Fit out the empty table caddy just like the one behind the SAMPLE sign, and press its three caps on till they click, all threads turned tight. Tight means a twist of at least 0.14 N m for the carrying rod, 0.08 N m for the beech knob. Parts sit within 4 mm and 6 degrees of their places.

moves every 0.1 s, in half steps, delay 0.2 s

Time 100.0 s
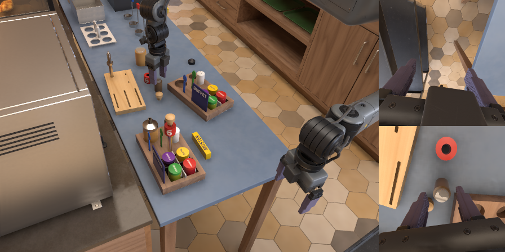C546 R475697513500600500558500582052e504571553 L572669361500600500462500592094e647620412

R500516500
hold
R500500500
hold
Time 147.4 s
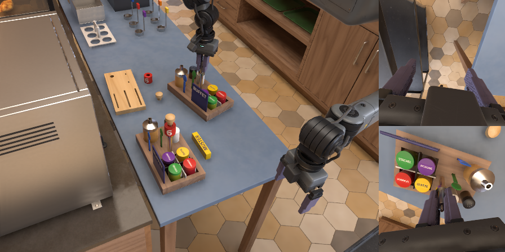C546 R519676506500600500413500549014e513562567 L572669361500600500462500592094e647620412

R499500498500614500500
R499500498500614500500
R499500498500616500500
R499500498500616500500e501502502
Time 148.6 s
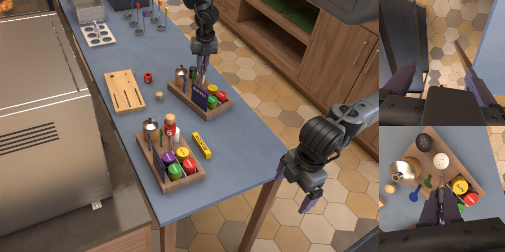C546 R519676506500600500600500502014e516565569 L572669361500600500462500592094e647620412

R499500498500614500500e500502500
R499500498500616500500
R499500498500616500500
R499500498500606500500
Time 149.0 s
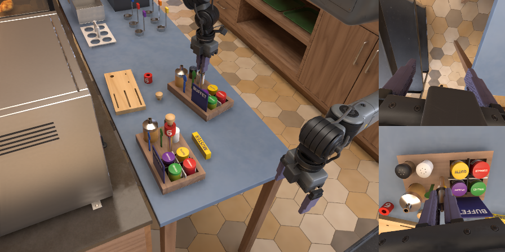C546 R519676506500600500558500419014e517566570 L572669361500600500462500592094e647620412

R499500498500588500500
R499500498500562500500
R499500498500528500500
hold
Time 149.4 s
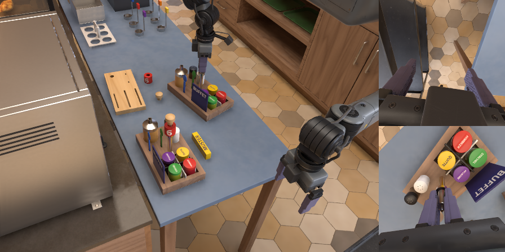C546 R519676506500600500489500401014e518567570 L572669361500600500462500592094e647620412

hold
R499500498500500500510
R499500498500500500507
hold
hold
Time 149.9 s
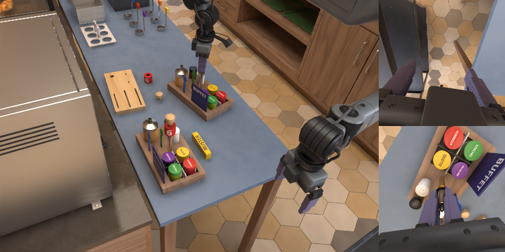C546 R519676506500600500481500402014e518567570 L572669361500600500462500592094e647620412

R501500502500494500500
R501500502500468500500
R501502502500438500500e494494496
R500500500500410500500
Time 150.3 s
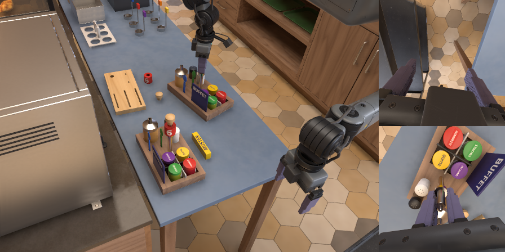C546 R519676506500600500483500401021e518567570 L572669361500600500462500592094e647620412

R500500500500392500500
R501500502500388500500
R500500500500386500500
R500500500500386500500e492494495
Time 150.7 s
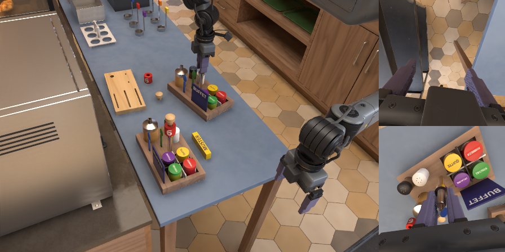C546 R519677506500600500554500416021e518566570 L572669361500600500462500592094e647620412

R500500500500386500500
R498500501500386500500
R501500502500386500500
R500500500500384500500
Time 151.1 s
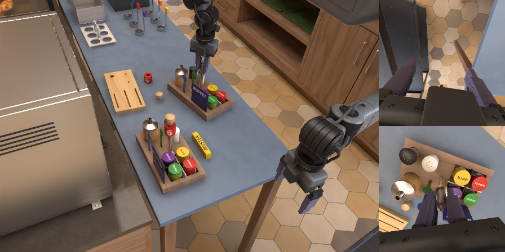C546 R519676506500600500597500476021e516565569 L572669361500600500462500592094e647620412

R500500500500384500500
R500500500500386500500e492494495
R500500500500386500500
R499500498500386500500
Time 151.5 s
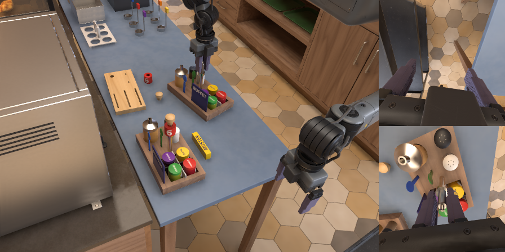C546 R519677506501600500574500567021e515564568 L572669361500600500462500592094e647620412

R500500500500386500500
R500500500500384500500e493492498
R500500500500386500500
R499500498498386501500
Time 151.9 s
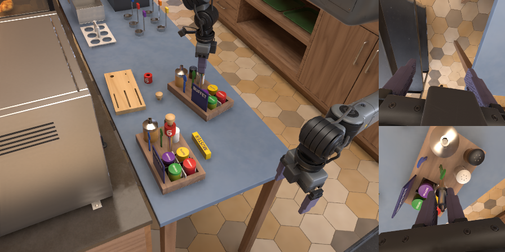C546 R519677506500600500497500600021e514564568 L572669361500600500462500592094e647620412

R500500500498386501500
R501500502500386500500e492492495
R500500500500386500500
R499500498500384500500
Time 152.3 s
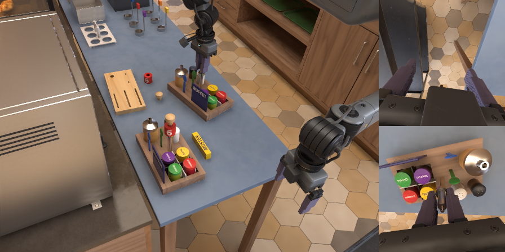C546 R519677506500600500422500562021e513562567 L572669361500600500462500592094e647620412

R503500501500386500500
R500500500500386500500
R500500500500388500500e492492495
R500500500500402500500
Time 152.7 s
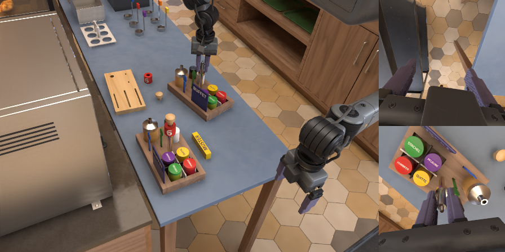C546 R519677506500600500402500480021e512562566 L572669361500600500462500592094e647620412

R500498500500422500500
R500500500500456500500
R500500500500486500500
hold
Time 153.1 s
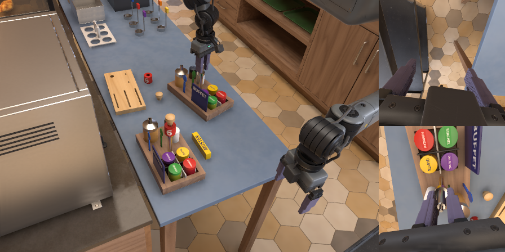C546 R519676506500600500435500424021e511560565 L572669361500600500462500592094e647620412

hold
R500500500500500500479
hold
hold
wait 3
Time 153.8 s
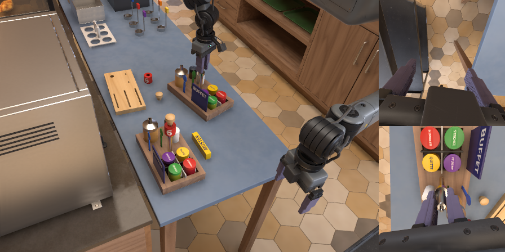C546 R519677506500600500437500422019e511561565 L572669361500600500462500592094e647620412

R499500498500506500500
R499500498500532500500
R499500498500562500500
R499500498500588500500
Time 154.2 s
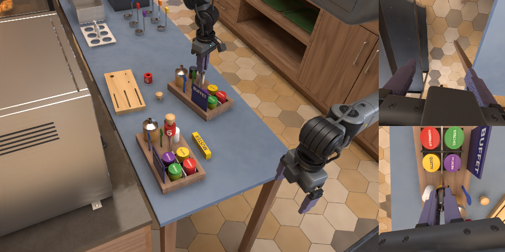C546 R519677506500600500433500426014e511561566 L572669361500600500462500592094e647620412

R499500498500606500500
R500500500500614500500e503502501
R500500500500614500500
R499500498500614500500
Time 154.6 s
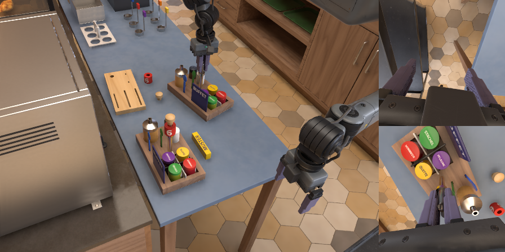C546 R519677506500600500403500475014e512562566 L572669361500600500462500592094e647620412

R499500498500616500500
R500500500500616500500
R500500500500614500500e503502503
R500500500500614500500
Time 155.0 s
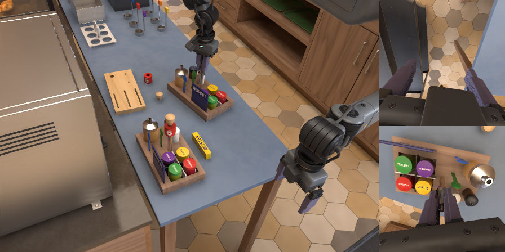C546 R519677506500600500426500567014e514563567 L572669361500600500462500592094e647620412

R499500498500616500500
R499500498500616500500
R499500498500614500500
R499500498500614500500e501500502
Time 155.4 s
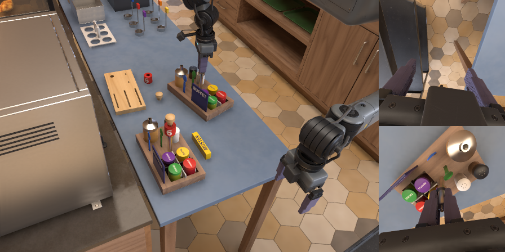C546 R519677506500600500492500600014e514564568 L572669361500600500462500592094e647620412

R499500498500614500500
R499500498500614500500
R499500498500616500500
R499500498500616500500
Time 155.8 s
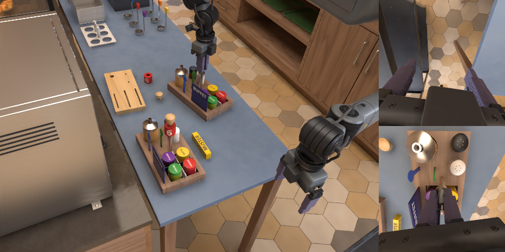C546 R519677506500600500571500570014e515564568 L572669361500600500462500592094e647620412

R499500498500614500500e501500502
R499500498500614500500
R499500498500616500500
R499500498500616500500
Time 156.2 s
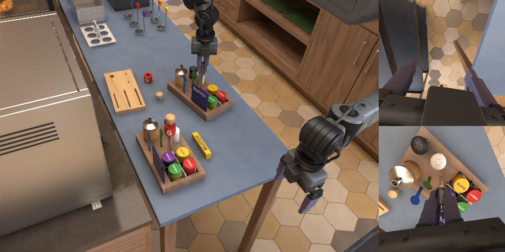C546 R519677506500600500600500491014e517565569 L572669361500600500462500592094e647620412

R499500498500614500500
R499500498500614500500
R499500498500612500500e500502500
R499500498500598500500
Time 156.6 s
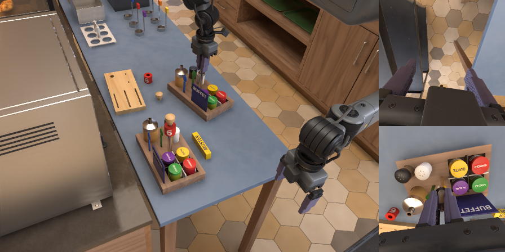C546 R519677506500600500557500418014e518566570 L572669361500600500462500592094e647620412

R499500498500578500500
R499500498500544500500
R499500498500514500500
hold
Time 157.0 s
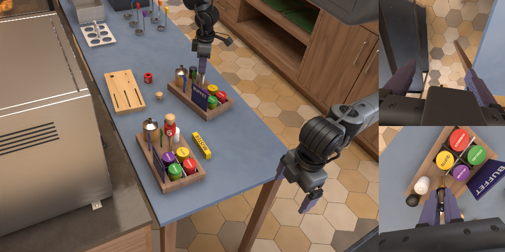C546 R519677506500600500484500401014e518567570 L572669361500600500462500592094e647620412

R499500498500500500500
R499500498500500500510
R499500498500500500507
hold
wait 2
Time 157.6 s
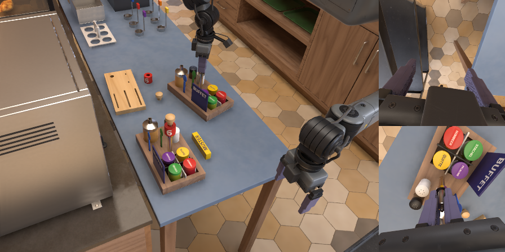C546 R519677506500600500481500402014e518567570 L572669361500600500462500592094e647620412

hold
R501500502500494500500
R501500502500468500500
R501500502500438500500
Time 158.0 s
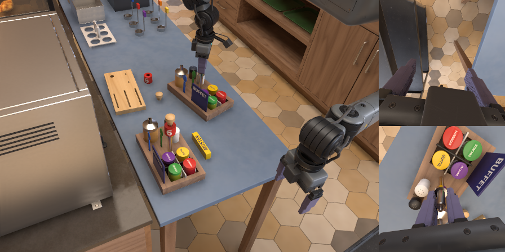C546 R519677506500600500483500402021e518567570 L572669361500600500462500592094e647620412

R500500500500412500500
R500500500500394500500e492492496
R500500500500386500500
R498500501500386500500
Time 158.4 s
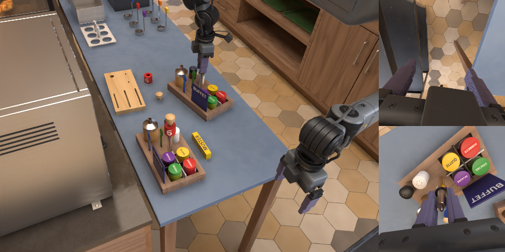C546 R520677506500600500543500410021e518566570 L572669361500600500462500592094e647620412

R500502500500386500500
R500500500500386500500
R500500500500386500500e492494496
R500500500500384500500
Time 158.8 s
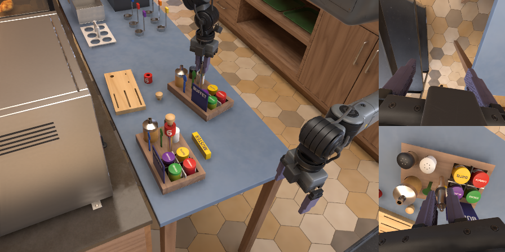C546 R519677506500600500594500465021e517566569 L572669361500600500462500592094e647620412

R498500501500386500500
R501500502500386500500
R500500500500386500500
R500500500500384500500e492494495
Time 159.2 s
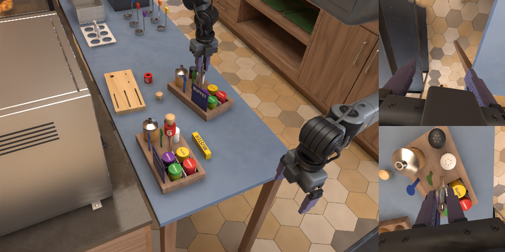C546 R519677506500600500587500548021e516565569 L572669361500600500462500592094e647620412

R500500500500384500500
R500500500500386500500
R502500499500386500500
R499500498498386501500e494492496
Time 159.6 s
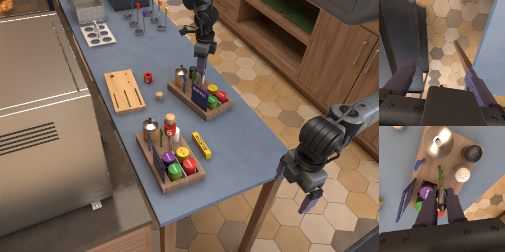C546 R519677506500600500519500598021e515564568 L572669361500600500462500592094e647620412

R499500498498386501500
R498500501500386500500
R500500500500384500500
R500500500500384500500
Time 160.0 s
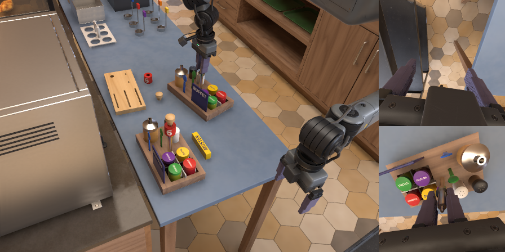C546 R519677506500600500429500571021e513563567 L572669361500600500462500592094e647620412

R500500500500386500500e492494495
R500500500500386500500
R500498500500386500500
R503500501500388500500
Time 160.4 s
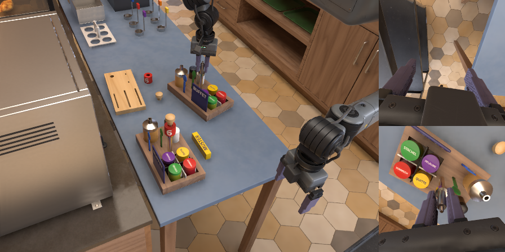C546 R519677506500600500400500491021e512562566 L572669361500600500462500592094e647620412

R500500500500402500500e492492495
R500500500500424500500
R499500498500456500500
hold
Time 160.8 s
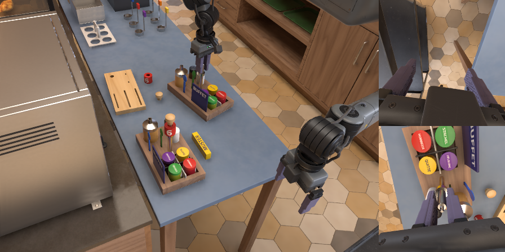C546 R519677506500600500431500427021e511561565 L572669361500600500462500592094e647620412

hold
hold
R500500500500500500479
hold
hold
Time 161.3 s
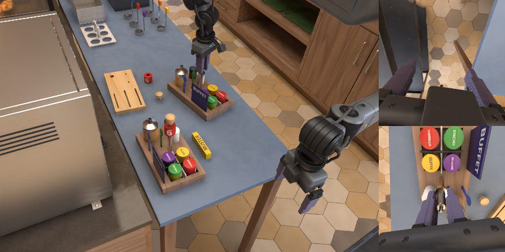C546 R519677506500600500436500423021e511561565 L572669361500600500462500592094e647620412

hold
hold
hold
R498500501500518500500
R498500501500548500500
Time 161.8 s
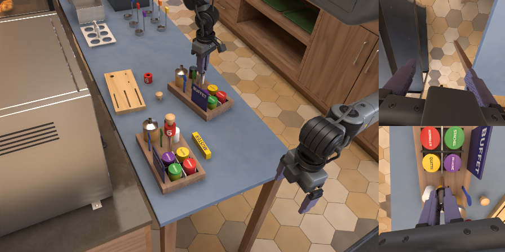C546 R520677506500600500437500423014e511561565 L572669361500600500462500592094e647620412

R497500499500576500500
R497500499500598500500
R500500500500610500500
R500500500500614500500e503502503
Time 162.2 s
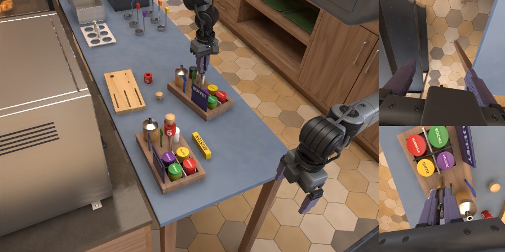C546 R519677506500600500410500456014e511561566 L572669361500600500462500592094e647620412

R500500500500616500500
R500500500500614500500
R500500500500614500500
R500500500500614500500
